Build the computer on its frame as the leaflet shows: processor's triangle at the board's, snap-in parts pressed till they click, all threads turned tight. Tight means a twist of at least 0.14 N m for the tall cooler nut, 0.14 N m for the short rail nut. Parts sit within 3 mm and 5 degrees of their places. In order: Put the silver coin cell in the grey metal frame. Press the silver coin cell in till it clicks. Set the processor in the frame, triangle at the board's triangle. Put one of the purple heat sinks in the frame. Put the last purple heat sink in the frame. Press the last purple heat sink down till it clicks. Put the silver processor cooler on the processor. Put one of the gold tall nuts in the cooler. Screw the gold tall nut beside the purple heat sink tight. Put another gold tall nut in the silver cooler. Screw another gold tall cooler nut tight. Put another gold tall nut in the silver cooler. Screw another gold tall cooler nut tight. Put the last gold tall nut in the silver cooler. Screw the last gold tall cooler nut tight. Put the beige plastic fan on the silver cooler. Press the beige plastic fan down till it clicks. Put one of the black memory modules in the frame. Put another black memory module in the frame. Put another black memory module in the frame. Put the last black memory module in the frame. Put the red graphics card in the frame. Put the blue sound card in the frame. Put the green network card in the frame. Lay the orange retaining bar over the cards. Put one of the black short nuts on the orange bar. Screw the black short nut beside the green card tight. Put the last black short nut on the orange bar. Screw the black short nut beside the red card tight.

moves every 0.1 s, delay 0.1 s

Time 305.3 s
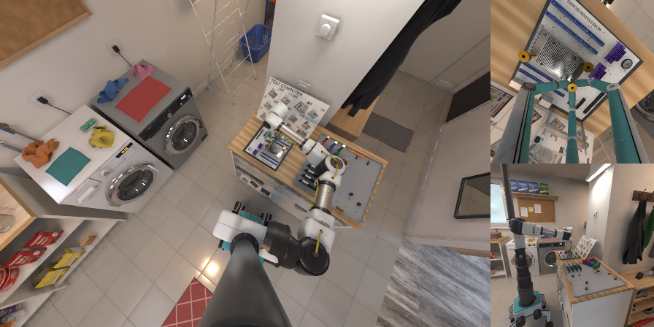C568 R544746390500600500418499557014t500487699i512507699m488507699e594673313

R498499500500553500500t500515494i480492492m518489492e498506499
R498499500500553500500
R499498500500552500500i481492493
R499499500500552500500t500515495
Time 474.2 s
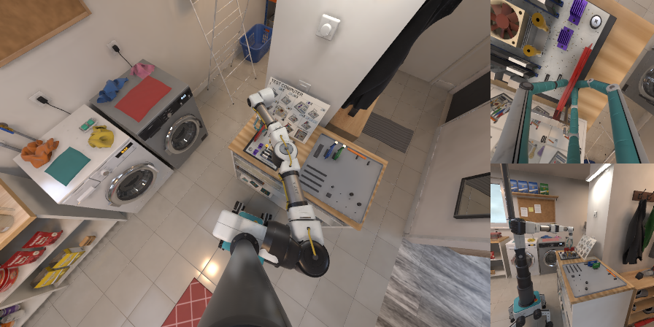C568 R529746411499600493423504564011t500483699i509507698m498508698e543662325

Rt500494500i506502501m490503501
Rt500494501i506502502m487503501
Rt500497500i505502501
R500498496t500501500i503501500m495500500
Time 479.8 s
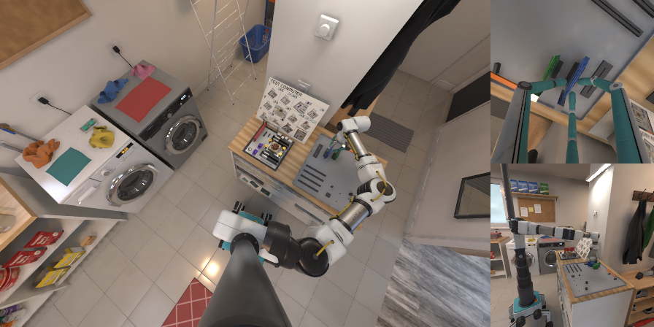C568 R646750375500600502417499556027t500480700i517510700m483510700e628663283

R499499499
Rt500505500i496497500m505497500
hold
Rt500505500i495497500m506497499
Rt500505500i495498500m505497500
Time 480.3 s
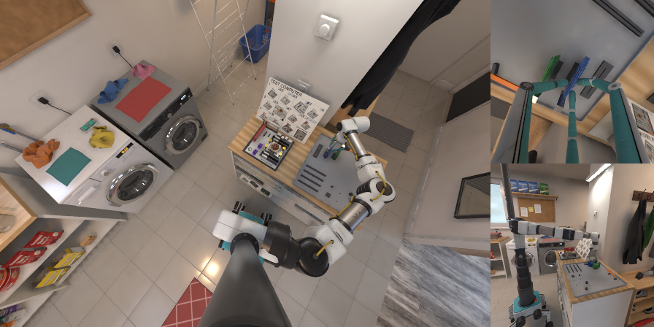C568 R646751375500600502417499556019t500484700i514508700m487508700e628663283

Rt500505500i495498500m505497500
Rt500505500i495497500m504497500
Rt500500499i495497500m500499500
Ri495496499m500499499
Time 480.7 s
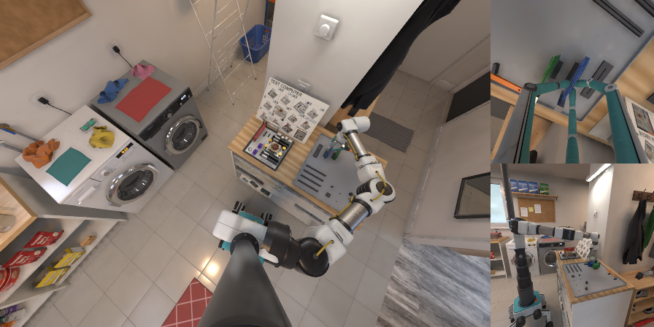C568 R646750375500600502417499556009t500488700i509506700m491506700e628663283

Rt500500499i494496499
Rt500510497i489493495m512493495
Rt500520493i479487489m523486489
Rt500526489i472482482m530482484
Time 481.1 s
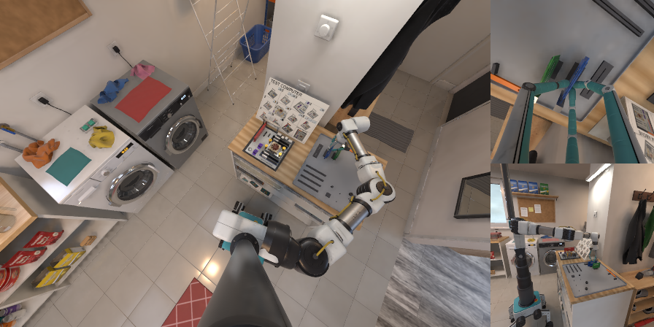C568 R646751375500600502417499556005t500488699i504504700m493504699e628663283

hold
Rt500524490
Ri473482484
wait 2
R499485499
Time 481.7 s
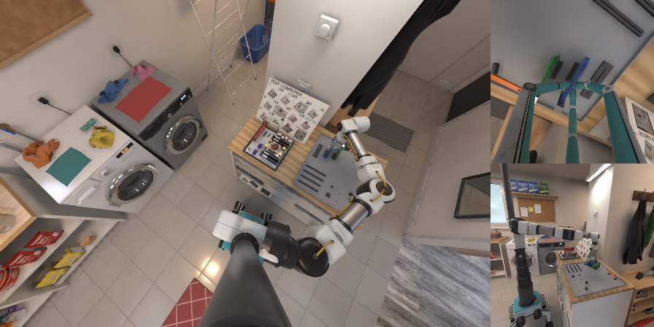C568 R646751375500600502417499556001t500490698i503504699m495504698e628663283

R496472499
R485460503
R469457508e498481505
R451462515e492482514
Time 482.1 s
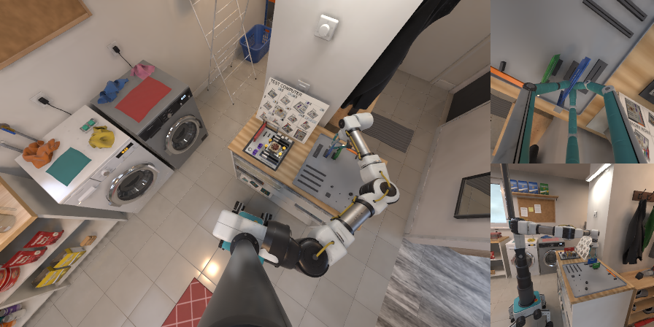C568 R643742375500600502417499556001t500490698i503504699m495504698e629660283

R439470519e487486520
R431477521500500499500e484491522
R428481521e481494525
R427483521e478494527
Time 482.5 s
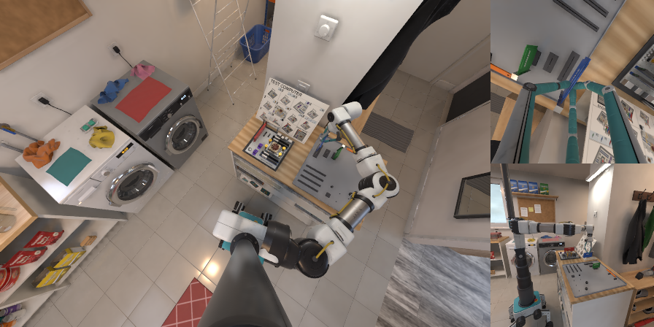C568 R623732382501600502417500556001t500490698i503504699m495504698e626655288

R428482522
R428483522499500500500
R428483522499501499500
R427482522e462492533
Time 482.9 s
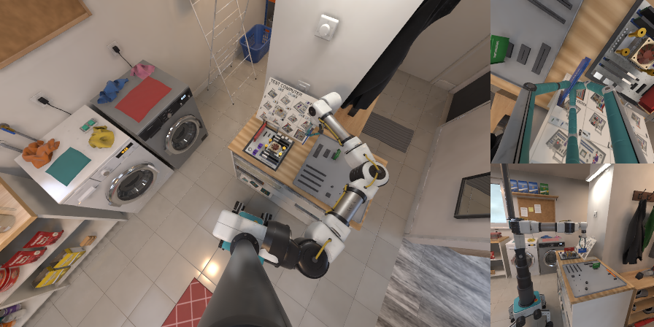C568 R598726390502600501417501556001t500490698i503504699m495504698e617652298

R428482522e460492531
R428482522501500499500e456492532
R428483521e452493532
R428483521e448490530
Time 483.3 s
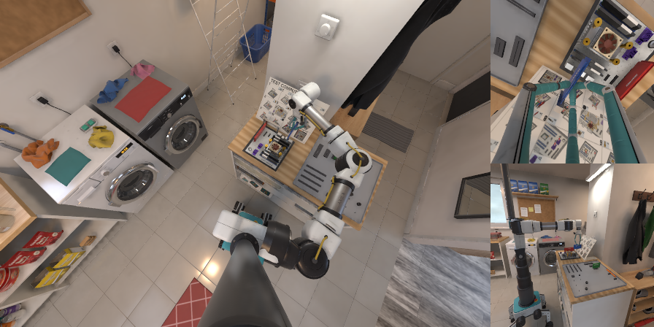C568 R574720399503600501418502557001t500490698i503504699m495504698e604649309

R428484521500500499500
R428491522
R431503521
R446526516501501499500
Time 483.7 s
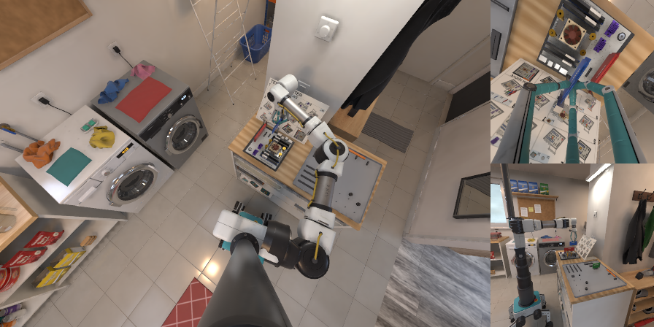C568 R550717407504600501418503557001t500490698i503504699m495504698e584647320

R464544511
R483554505
R494551502e489527502
R498542500e493521501
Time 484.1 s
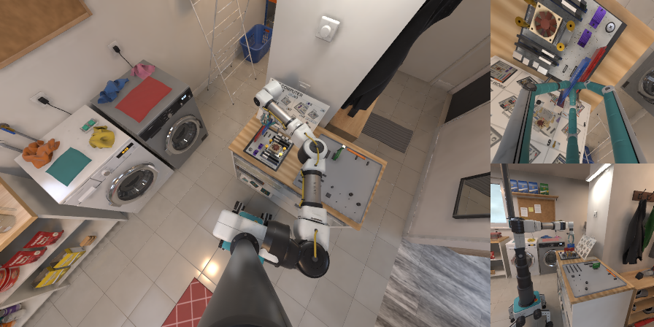C568 R539732411505600501418503558001t500490698i503504699m495504698e570655324

R498531499
R498517499
R499508498
hold
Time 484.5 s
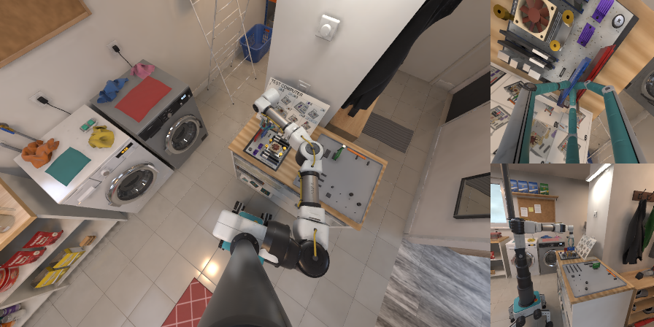C568 R538742411505600501418503557001t500490698i503504699m495504698e569660324

hold
hold
R499498499
R500499501500499501500
R502501502499498502500
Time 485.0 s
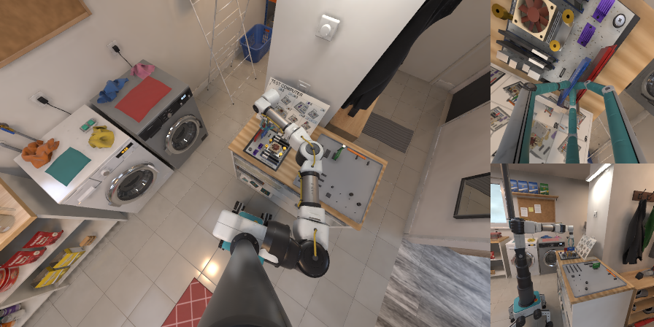C568 R538742411505600502418503557001t500490698i503504699m495504698e569660324

R503502504499498503500
R503503503500498502500
R502503502
R500503500
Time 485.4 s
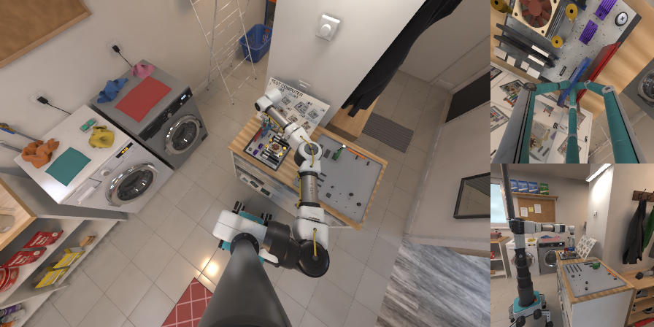C568 R539743412502600501417501555001t500490698i503504699m495504698e567661324

R499503499500500500500
R498503499
R499504499
R499504498
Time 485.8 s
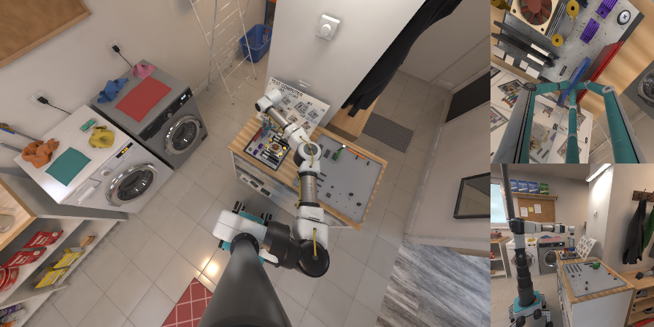C568 R540744413502600501417501555001t500490698i503504699m495504698e567662324

hold
R498503498
hold
hold
hold
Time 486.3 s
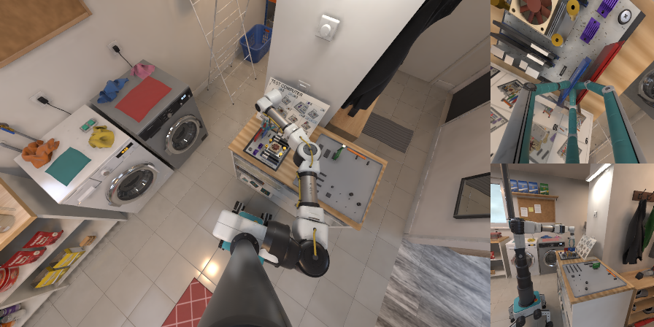C568 R540745413502600502417501555001t500490698i503504699m495504698e567662324

R498504498
R498506498
R498508498
R498510498
R498511498
R498512498
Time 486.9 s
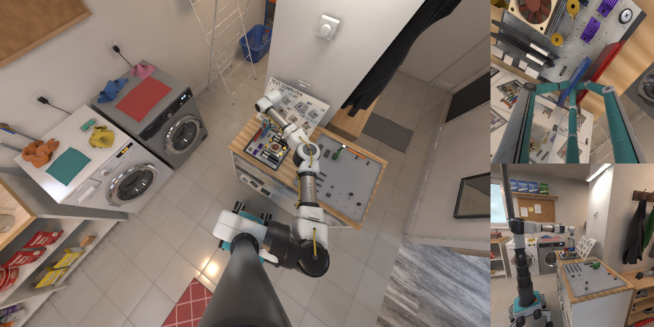C568 R540746414502600502417500555001t500490698i502504698m495504698e566663325

R498513498
R499511499
R499512499
hold
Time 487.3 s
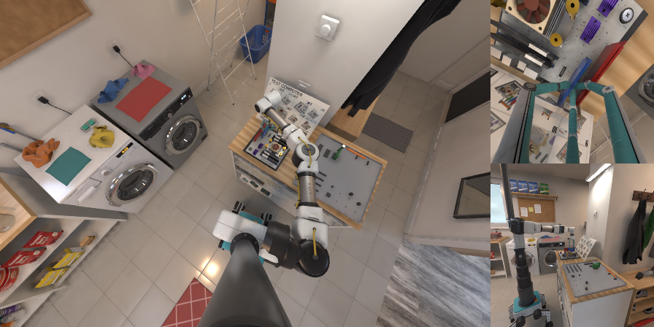C568 R540747414502600502417500555001t500491698i503505698m495504698e566664326

hold
R499504499t500512496i486490493m515491493
R499498499t500500501i500500501m500500501
R499497499t500499500i501500500m499500500
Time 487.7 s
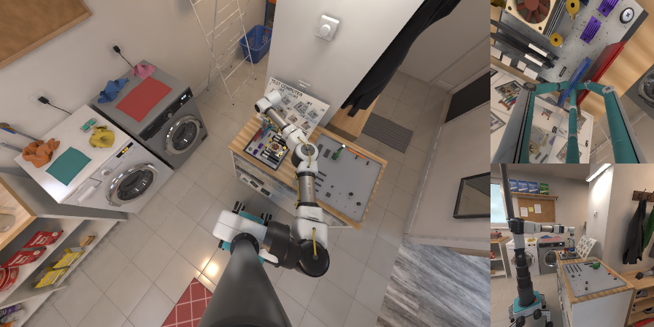C568 R540747414502600502417501555001t500491698i503505699m495505698e565664326

Rt500499500i501500500m499500500
Rt500499499i501500499m499500499
Rt500499499m498501499
hold
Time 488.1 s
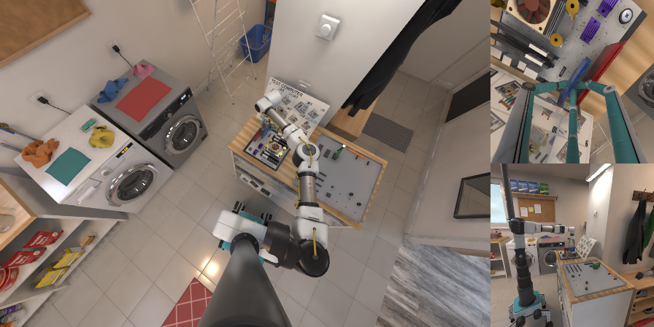C568 R540746413502600501417501555006t500488698i505506699m494506699e566663324

hold
Rm499500501
R499498498t500501501m499500501
Rt500503501i501500500m499500501
R499499498t500503500
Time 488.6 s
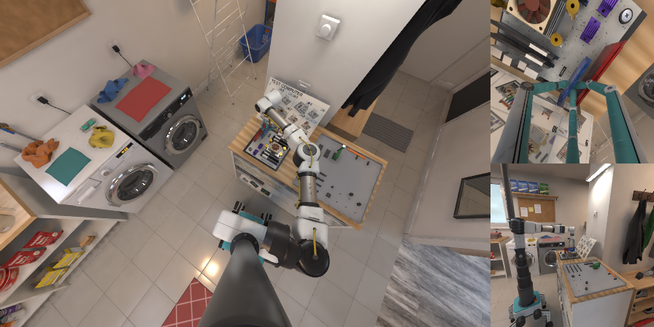C568 R540746413502600501417501555008t500487698i505507699m492506698e567663324

hold
Rm500499500
Ri500499499
hold
Rt500502499i500498500
R499498498m500499499
R499497498
hold
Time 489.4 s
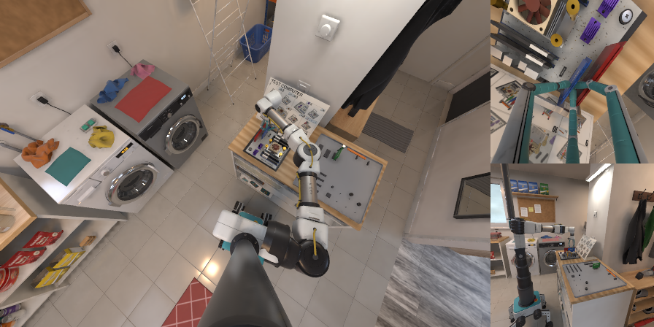C568 R540746412502600501417501555007t500489698i506507699m492507698e567663324

Rt500502499m501498500
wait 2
R499486498
R500472498t500501499i501498499m500499499
R508458495t500494501i511502500m492502500e514476500
